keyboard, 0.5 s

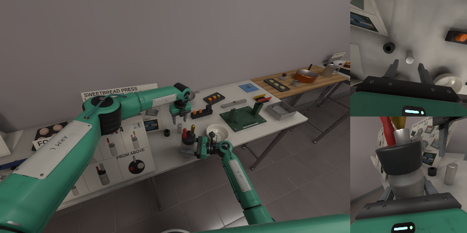R 47 635 425, -97 14 21, 21 0 98, 69. L 27 594 569, -1 100 1, 94 0 34, 55. Base. Camera 704, 0 70 71, 100 0 0

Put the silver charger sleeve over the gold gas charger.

R> x11 L> a1 r1 q48
